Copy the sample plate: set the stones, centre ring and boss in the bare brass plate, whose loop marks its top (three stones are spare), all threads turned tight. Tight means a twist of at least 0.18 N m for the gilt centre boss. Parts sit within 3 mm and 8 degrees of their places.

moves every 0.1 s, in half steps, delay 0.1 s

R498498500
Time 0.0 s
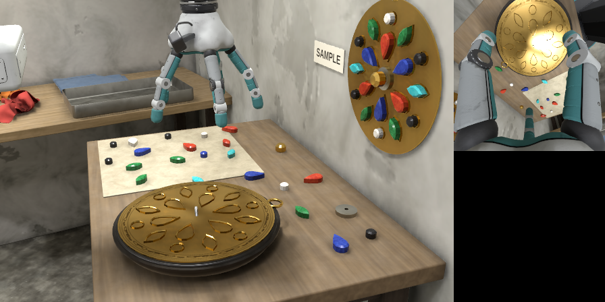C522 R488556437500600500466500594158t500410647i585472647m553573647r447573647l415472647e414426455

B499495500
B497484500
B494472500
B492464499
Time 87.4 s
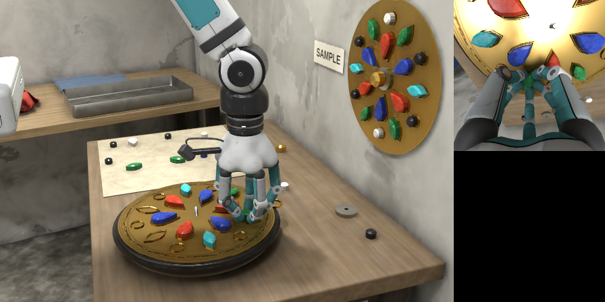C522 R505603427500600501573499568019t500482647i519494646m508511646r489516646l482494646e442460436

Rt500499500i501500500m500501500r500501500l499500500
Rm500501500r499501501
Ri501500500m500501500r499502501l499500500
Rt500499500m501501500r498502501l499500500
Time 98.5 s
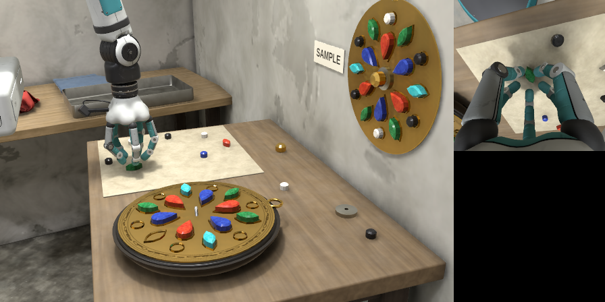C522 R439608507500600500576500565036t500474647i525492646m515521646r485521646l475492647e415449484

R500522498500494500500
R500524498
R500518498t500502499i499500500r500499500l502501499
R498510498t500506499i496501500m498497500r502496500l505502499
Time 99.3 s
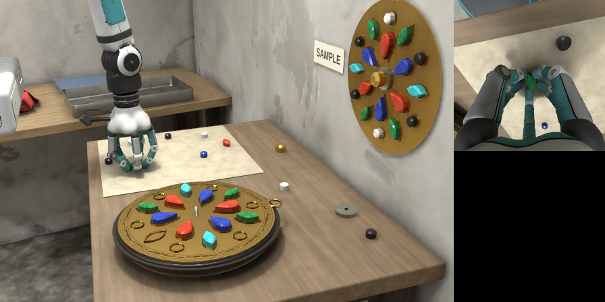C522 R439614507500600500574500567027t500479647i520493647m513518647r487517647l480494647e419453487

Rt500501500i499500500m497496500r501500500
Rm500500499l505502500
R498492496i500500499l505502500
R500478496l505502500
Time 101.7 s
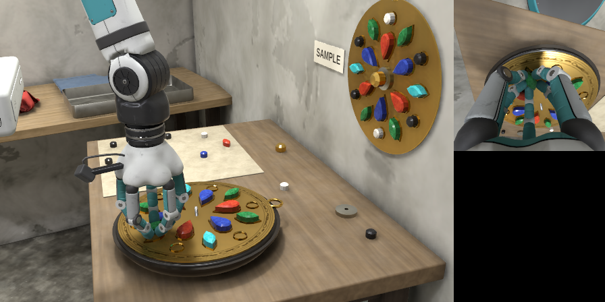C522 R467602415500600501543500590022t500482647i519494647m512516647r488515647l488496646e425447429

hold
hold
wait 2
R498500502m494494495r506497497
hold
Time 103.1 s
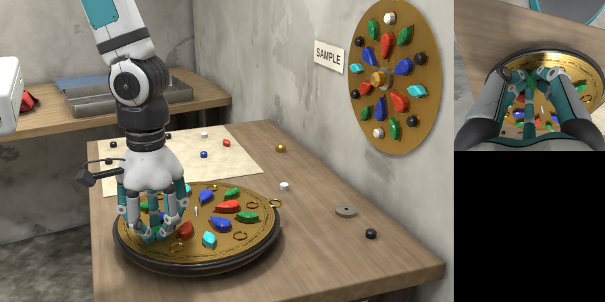C522 R467603415501600499543501590023t500482646i519494647m513517646r488516646l488496647e426448429

Rt500499500m500501500r500501500l499500500
Rt500499500i501499500m501501500r500502500
Rt500497500i503498500m502502500r499503500l497499500
Rt500493500i506497500m504505500r496506500l492497500
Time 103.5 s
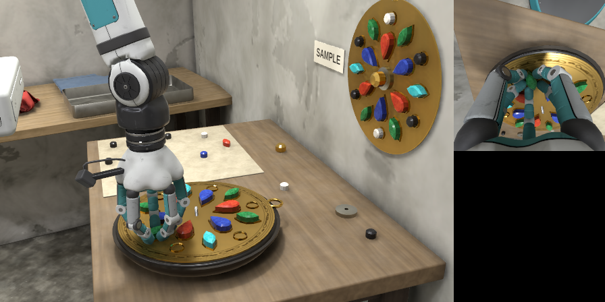C522 R467603415501600499543501590026t500480647i521494647m514518647r487516647l487496647e427448429

Rt500494500i505498500m503505500r497505500l489496500
Ri502499500m501503500r498503500
Rt500499500m500501500
Rt500502500i498501500m499500500r501499500l501501500
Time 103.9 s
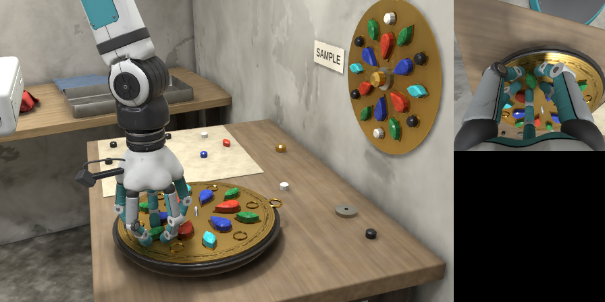C522 R467603415501600499543501590038t500474647i526492647m517522646r484521647l477492646e426448429

R498490500t500504500i495502500m497497500r503496500l503501500
R498478502
R502470522m497496500
R505466548500496500500t500504498i495502497m498497498r502497498l504501498
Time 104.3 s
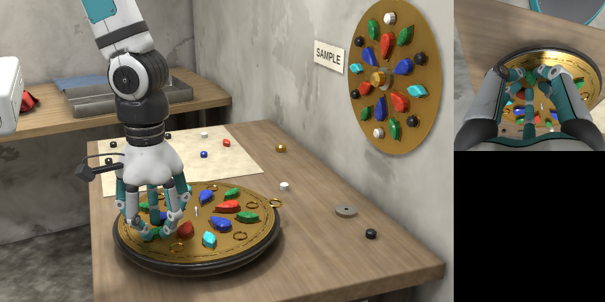C522 R467601415501600499543500590031t500477647i522493647m515520647r486519647l478493646e425447429

R506474580500492500500t500501500i500500499m499499500r500499500l501500500
R506484604502492500500r500500501
R501492616502492500500i502499501m500500501l498500501
R493496620502490500500t500499500r500501500
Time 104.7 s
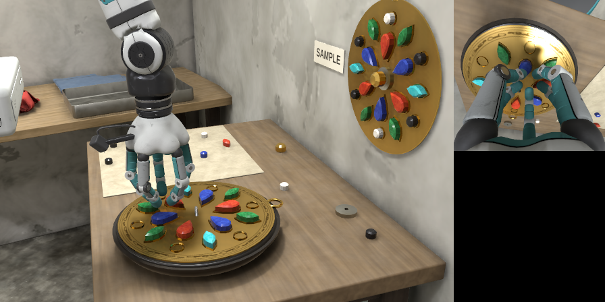C522 R469596431501600499539501592027t500479646i520494646m513518646r487517646l480493646e421443439

R487498620502490500500
R479502618502492500500
R469506613502492502500
R461508611502490502500
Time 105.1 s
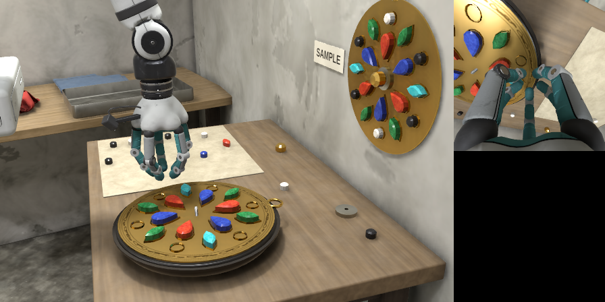C522 R465596461501600499532501595028t500478646i521493646m513518646r487518646l479494646e420442452

R454508609502490500500
R446508607502490500500
R438512601504490500500
R432514596504492500500
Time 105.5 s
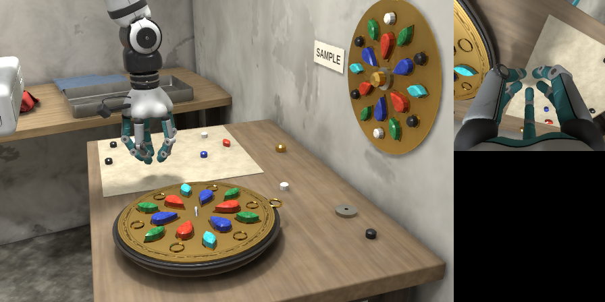C522 R454598485501600498524501597028t500478646i521493646m513518646r487518646l479494647e417443465

R424514590502492500500
R420516584502490502500
R416520578502490502500
R418522570504490502500
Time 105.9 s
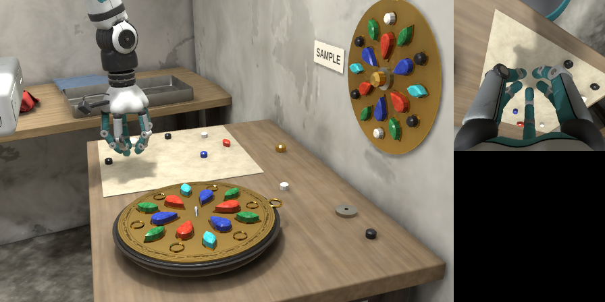C522 R437602505501600499517501598028t500478646i521493646m513518646r487518646l479494647e411444477

R429522554504492502500
R445522541502494500500
R463518523502496500500
R480514512502496502500
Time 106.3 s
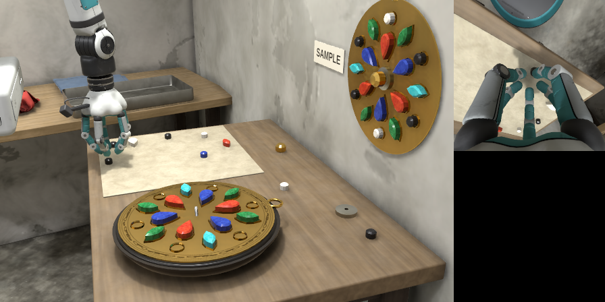C522 R423607517501600499512501599028t500478646i521493646m513518646r487518646l479494647e405447488

R492508502
hold
hold
hold
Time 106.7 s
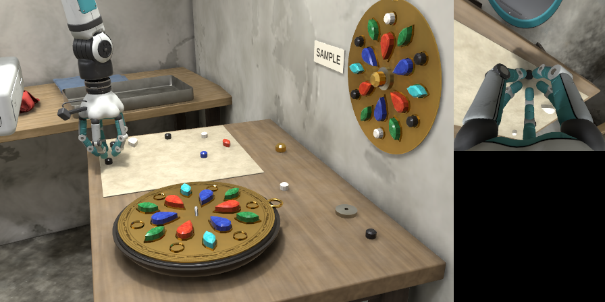C522 R421608518500600500510500599028t500478646i521493646m513518646r487518646l479494647e405449491

hold
hold
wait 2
R500512496500490500500
R500524496500482500500
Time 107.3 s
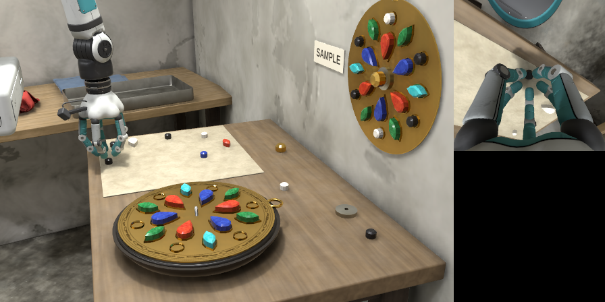C522 R421609518500600500509500600028t500478646i521493646m513518646r487518646l479494647e405449491

R500524496500488500500
R500518498t500501500i499500500m499499500r501499500l502500500
R498510498t500505500i496501500m497496500r503496500l505501500
R498504498
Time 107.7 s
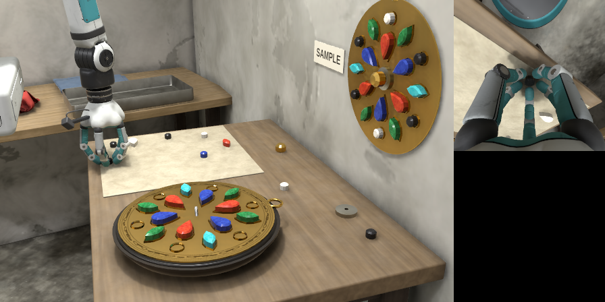C522 R422613517500600500502501600028t500478646i521493646m513518646r487518646l479494647e408452495

Rt500505500i496502500m497496500r503496500l505502500
Rt500505500i495502500m497496500r503496500l505502500
Rt500505500m497496500r503496500l505502500
R498500498t500500499i495501500m500499500r503495500l506502500
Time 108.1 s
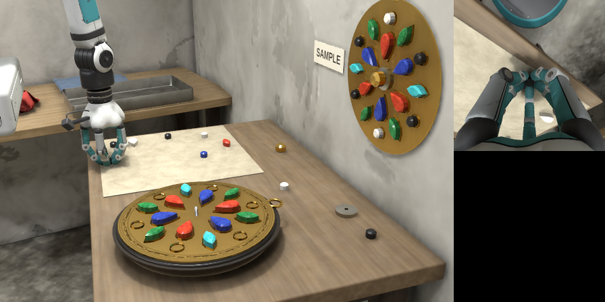C522 R422614517500600500502500600016t500484647i516495647m510513647r491514647l484495647e408453495

R498500498t500499499i499500499r500499499l507502499
R498490498t500505498i495502497m496495497r503495497l506502497
R500478494t500508497i492503495m494492495r505493495l508503494
R516464484
